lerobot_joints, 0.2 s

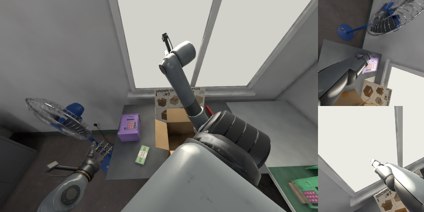R joints 5 32 23 136 15 -96 96, 505 -451 517, 75 27 -61, 23 -96 -14, 27, tips 58 103 74, 33 140 100, 6 153 101, -22 144 97. L joints -17 13 -19 125 -135 52 -75, 425 -41 337, 32 -95 8, -49 -9 87, 27, tips 59 -103 74, 33 -140 100, 6 -152 101, -22 -144 97. Torso joints 827. Base. Head -45 48. Camera 106 -56 800, 47 -47 -74, -71 -71 0
{"right_j1.pos": 5.3, "right_j2.pos": 31.7, "right_j3.pos": 22.8, "right_j4.pos": 136.0, "right_j5.pos": 15.3, "right_j6.pos": -96.2, "right_j7.pos": 95.8, "right_grip.pos": 28, "right_thumb_x.pos": 58.4, "right_thumb_y.pos": 102.9, "right_thumb_z.pos": 74.4, "right_index_x.pos": 33.0, "right_index_y.pos": 140.0, "right_index_z.pos": 100.1, "right_middle_x.pos": 5.6, "right_middle_y.pos": 152.6, "right_middle_z.pos": 101.0, "right_ring_x.pos": -21.9, "right_ring_y.pos": 144.4, "right_ring_z.pos": 97.4, "left_j1.pos": -17.3, "left_j2.pos": 13.4, "left_j3.pos": -19.4, "left_j4.pos": 124.9, "left_j5.pos": -134.9, "left_j6.pos": 52.3, "left_j7.pos": -74.8, "left_grip.pos": 28, "left_thumb_x.pos": 58.5, "left_thumb_y.pos": -102.9, "left_thumb_z.pos": 74.4, "left_index_x.pos": 32.9, "left_index_y.pos": -139.9, "left_index_z.pos": 100.2, "left_middle_x.pos": 5.6, "left_middle_y.pos": -152.5, "left_middle_z.pos": 101.1, "left_ring_x.pos": -21.9, "left_ring_y.pos": -144.2, "left_ring_z.pos": 97.1, "t1.pos": 826.8, "forward.pos": 0.0, "left.pos": 0.0, "turn_left.pos": 0.0, "pan.pos": -44.9, "tilt.pos": 47.9}

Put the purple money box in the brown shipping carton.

{"right_j1.pos": 6.9, "right_j2.pos": 33.3, "right_j3.pos": 22.1, "right_j4.pos": 134.3, "right_j5.pos": 22.4, "right_j6.pos": -99.6, "right_j7.pos": 91.4, "right_grip.pos": 28, "right_thumb_x.pos": 58.2, "right_thumb_y.pos": 103.0, "right_thumb_z.pos": 74.4, "right_index_x.pos": 32.8, "right_index_y.pos": 142.8, "right_index_z.pos": 96.4, "right_middle_x.pos": 5.6, "right_middle_y.pos": 152.6, "right_middle_z.pos": 101.0, "right_ring_x.pos": -21.5, "right_ring_y.pos": 144.3, "right_ring_z.pos": 97.9, "left_j1.pos": -11.4, "left_j2.pos": 13.2, "left_j3.pos": -22.7, "left_j4.pos": 121.8, "left_j5.pos": -138.3, "left_j6.pos": 55.7, "left_j7.pos": -64.8, "left_grip.pos": 28, "left_thumb_x.pos": 58.2, "left_thumb_y.pos": -103.0, "left_thumb_z.pos": 74.4, "left_index_x.pos": 32.8, "left_index_y.pos": -142.9, "left_index_z.pos": 96.3, "left_middle_x.pos": 5.6, "left_middle_y.pos": -152.5, "left_middle_z.pos": 101.0, "left_ring_x.pos": -21.7, "left_ring_y.pos": -144.4, "left_ring_z.pos": 96.9, "t1.pos": 827.1, "forward.pos": 0.0, "left.pos": 0.0, "turn_left.pos": 0.0, "pan.pos": -44.9, "tilt.pos": 47.9}
